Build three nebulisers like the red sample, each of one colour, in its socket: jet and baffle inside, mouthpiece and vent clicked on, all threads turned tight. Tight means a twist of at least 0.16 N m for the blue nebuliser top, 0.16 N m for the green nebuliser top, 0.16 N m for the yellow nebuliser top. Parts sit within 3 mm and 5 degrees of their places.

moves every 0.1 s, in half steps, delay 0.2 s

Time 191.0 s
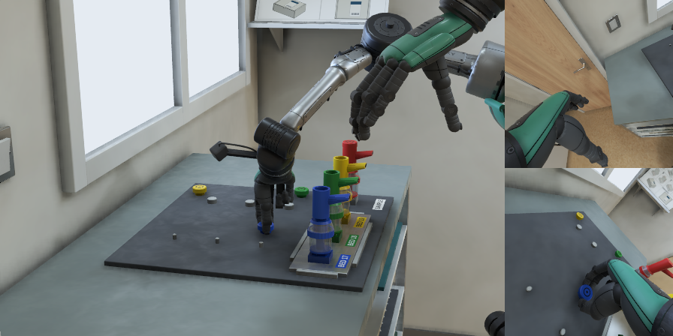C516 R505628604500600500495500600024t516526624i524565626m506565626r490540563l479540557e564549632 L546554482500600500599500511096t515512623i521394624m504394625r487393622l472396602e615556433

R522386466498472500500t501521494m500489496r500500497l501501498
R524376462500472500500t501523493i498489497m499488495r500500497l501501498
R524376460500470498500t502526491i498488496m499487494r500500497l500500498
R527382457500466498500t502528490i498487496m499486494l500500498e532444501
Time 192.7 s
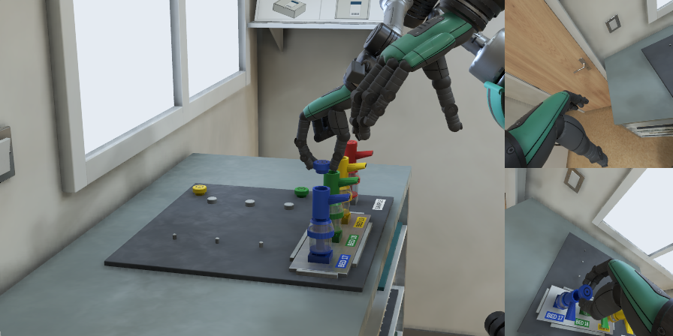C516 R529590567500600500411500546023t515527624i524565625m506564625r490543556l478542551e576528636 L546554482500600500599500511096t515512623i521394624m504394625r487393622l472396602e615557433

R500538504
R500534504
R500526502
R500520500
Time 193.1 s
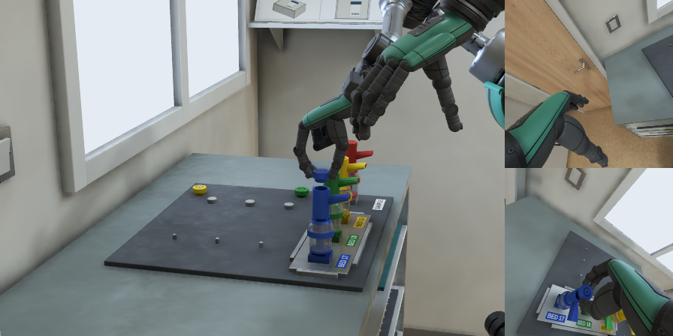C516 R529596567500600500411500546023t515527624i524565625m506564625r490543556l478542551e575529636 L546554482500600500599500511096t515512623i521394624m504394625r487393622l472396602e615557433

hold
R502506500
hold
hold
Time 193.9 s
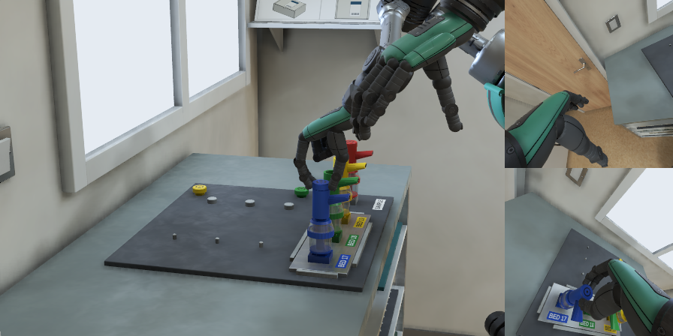C516 R529599567500600500411500546024t515526624i524565625m506565625r490543556l478542551e574530636 L546554482500600500599500511096t515512623i521394624m504394625r487393622l472396602e615557433

Rt500499500i499502500m500502500
Rt500499500i500502500m500502500
Rt500496500i500506500m500506500r500499501l500499501
R500496500t500495500i500507500m500507500r500499502l500498504
R500486500t500496500i500505500r500498506l500499503
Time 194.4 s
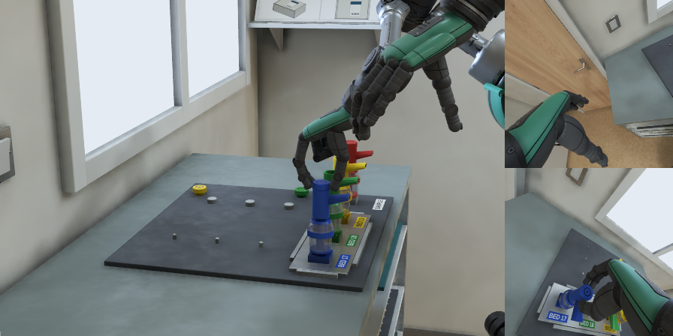C516 R529600568500600500411500546031t515523624i524569625m506568626r490543556l478541551e574530636 L546554482500600500599500511096t515512623i521394624m504394625r487393622l472396602e615557433

R500478500t500506500i500495500m501495500r500498509l501499507
R500476500t500507500i500495500m501494500
R500480500i500494500m500494500
R502488498t500505500i500494500m500494500
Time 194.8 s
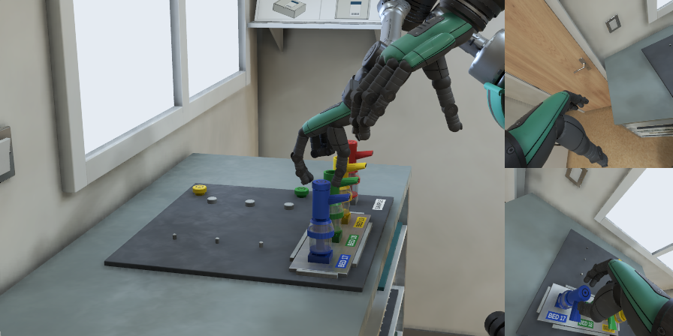C516 R529596567500600500411500546029t515524624i524569626m506569626r490540565l479539558e575529636 L546554482500600500599500511096t515512623i521394624m504394625r487393622l472396602e615556433

R504496498t500504500m500494500
Rt500504500i500494500m500494500
Rt500504500i500494500m500494500
Rt500504500i500494500m500494500
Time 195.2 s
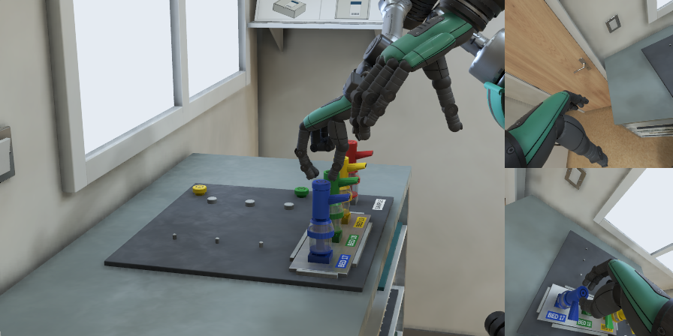C516 R529595567500600500411500546018t515529624i524563626m506562626r490540566l479539559e576529636 L546554482500600500599500511096t515512623i521394624m504394625r487393622l472396602e615557433

Rt500504500i500494500m500494500
Rt500505500i500494500m500494500
R500502500t500505500i500494500m500494500
R502508500t499505500i500495499m500496499
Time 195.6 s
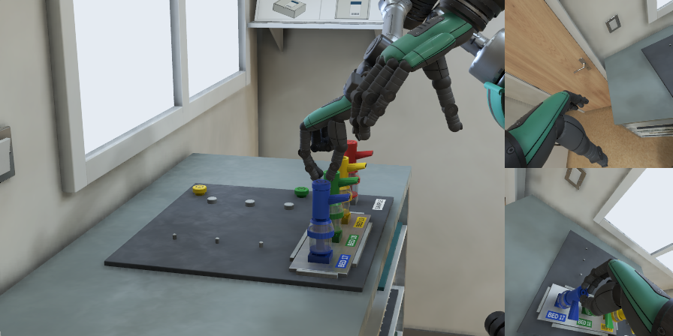C516 R529595567500600500411500546005t516534624i524556626m506554626r490540566l479539559e576529636 L546554482500600500599500511096t515512623i521394624m504394625r487393622l472396602e615557433

R502516500t499505500
R500520500t500505500
R500524500t500504499i500499500m500498500
R500530502t501509497i499496499m500497499r500500499l500500499
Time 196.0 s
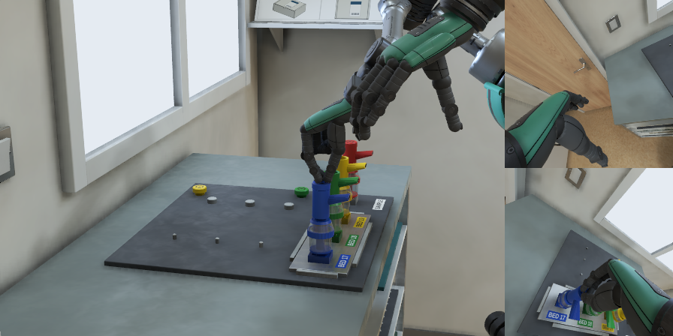C516 R529596567499600500411500546000t515538625i524550625m506550625r490540566l479539559e575529636 L547554482500600500599500511096t515512623i521394624m504394625r487393622l472396602e615556433

R498536504m500496499r500500498l500500498
R495542506m500498499r500500497
R498540504t501508497l500500498
Rt501509497i499496499m499497499r500501498
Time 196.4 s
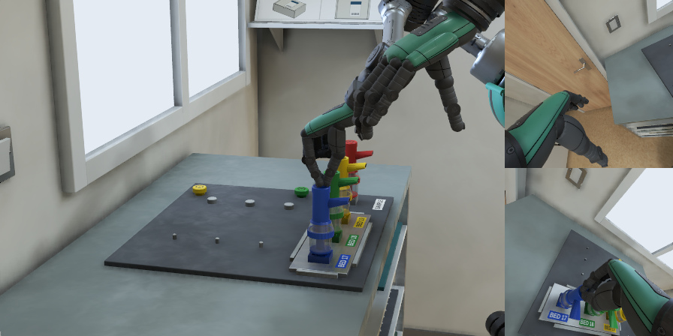C516 R529598567499600499411499546000t515541624i524549625m507549624r490540564l479539558e575530636 L547554482500600500599500511096t515512623i521394624m504394625r487393622l472396602e615556433

Rt501510496m499496498r500501498l500500498
Rt501511496i499496498
R497540506t501512496i498495498m500496498r500500498
R497538506t501513496m500496498l501501499
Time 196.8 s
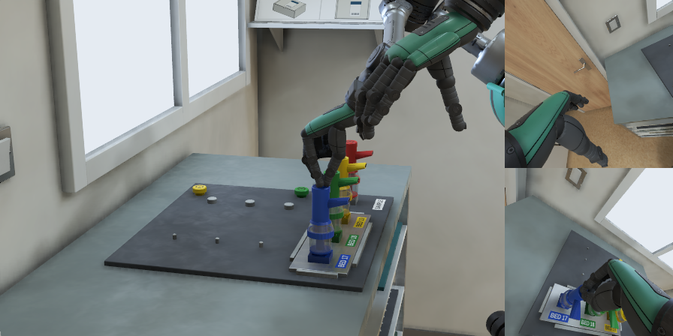C516 R529598567498600498411499546000t515541624i523548625m506548624r490541561l478540556e574530636 L547554482500600500599500511096t515512623i521394624m504394625r487393622l472396602e615557433

R499518506t501507497i499500499m500501499r499500500l501500500
R499494508t500491500i502513501m501515501r500500502l500500502
R496464538502510496500t500478501i503525501m501520501
R496436574502522498500t500476501i501524500m500524501r500500502e538480544
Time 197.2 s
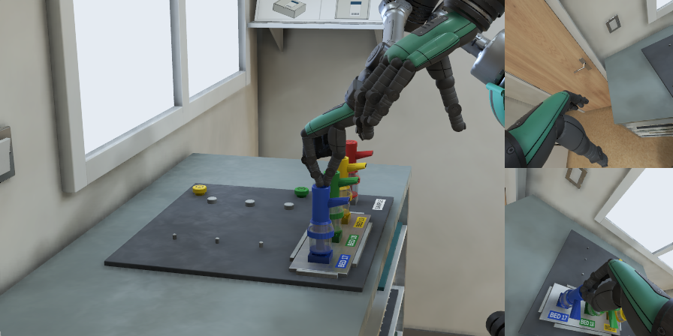C516 R529598567500600499411500546000t515541623i523551625m506552624r490541561l479540556e575530637 L547554482500600500599500511096t515512623i521394624m504394625r487393622l472396602e615557433

R498440608500534500500i499516500r500500502l500500502e548486563
R503464627500540500500m499508500r500500502
R499488637500544500500i499502500r500500502
R495498640502544500500r500500502l501500501
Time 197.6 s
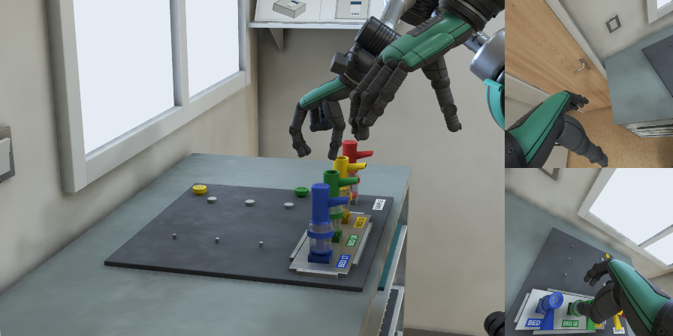C516 R528588586500600499422501562043t515518624i524576626m506576625r490541564l478540558e583528648 L546554482500600500599500511096t515512623i521394624m504394625r487393622l472396602e615557433

R493502640502544500500e545528567
R495502640502544498500e546530561
R497506638502544498500e542534555
R499518637502542498500r500499500e539542550
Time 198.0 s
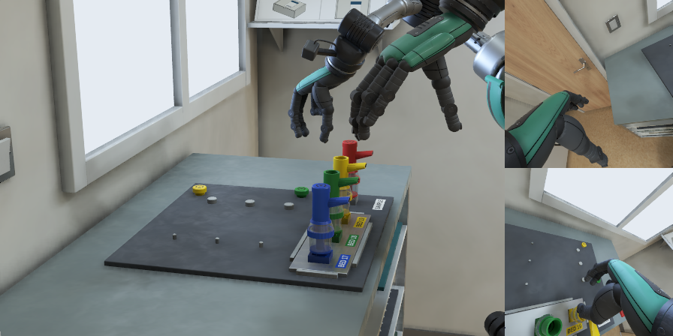C516 R527587613500600499444501583044t515517624i523576625m506576625r490541566l479540559e592534662 L546554482500600500599500511096t515512623i521394624m504394625r487393622l472396602e615556433

R496542628502540500500e532546544
R495568618502538500500e526550539
R497592602502532500500e517558532
R499608586502526500500e511564527
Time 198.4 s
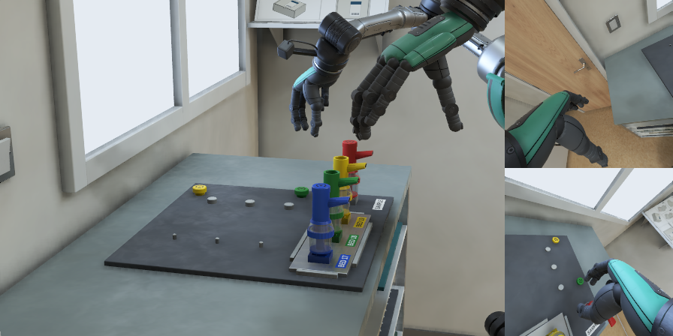C516 R526597641500600499471501596044t515517624i523576625m506576625r490540566l479540559e599543671 L546554482500600500599500511096t515512623i521394624m504394625r487393622l472396602e615556433

R500616574502524500500e504568521
R499614570502522500500e504560517
R500594558502518500500e503544510
R500568542502512500500e501534508
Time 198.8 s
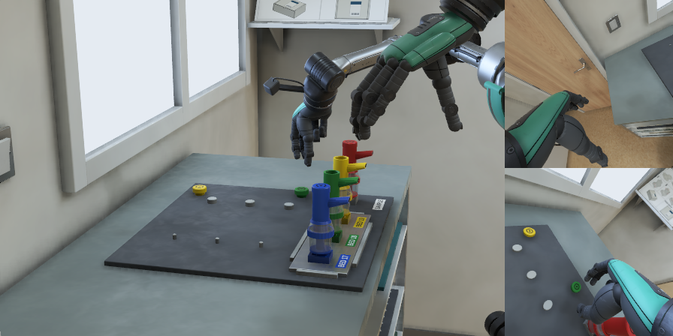C516 R526619656501600499487501599044t515517624i523576625m506576625r490540566l479540559e600556676 L546554482500600500599500511096t515512623i521394624m504394625r487393622l472396602e615557433

R500538522502508502500e500520502
hold
hold
R500498500
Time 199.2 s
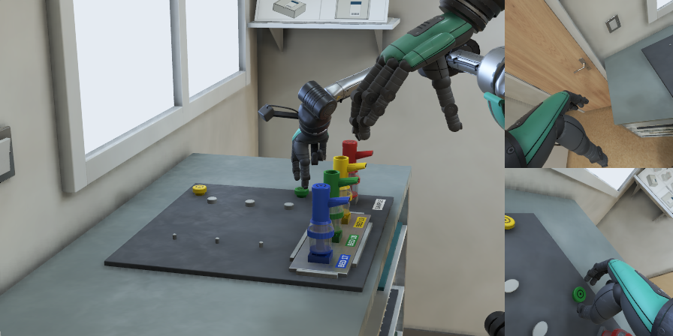C516 R526626660500600500492500600044t515517624i523576625m506576625r490540566l479540559e600561677 L546554482500600500599500511096t515512623i521394624m504394625r487393622l472396602e615557433

hold
R500504500
R499514494
R497522492t500504500i500495500m500496500
R499526494t500505500
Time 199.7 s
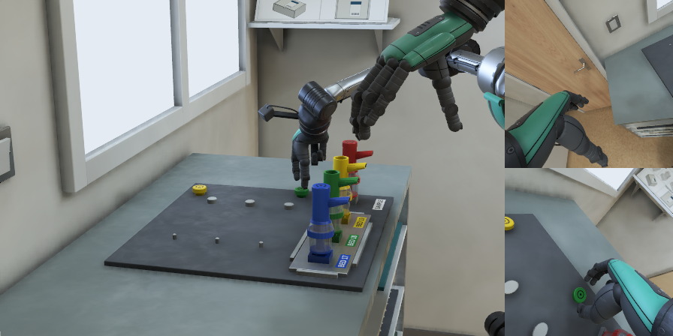C516 R526627660500600500492500600044t515517624i523576625m506576625r490540566l479540559e600561677 L546554482500600500599500511096t515512623i521394624m504394625r487393622l472396602e615557433

R500522500i500495500m500496500
R500514500t500504500i500495500m500496500
R500504500t500503500i500495500m500496500
Rt500503500i500495500m500496500
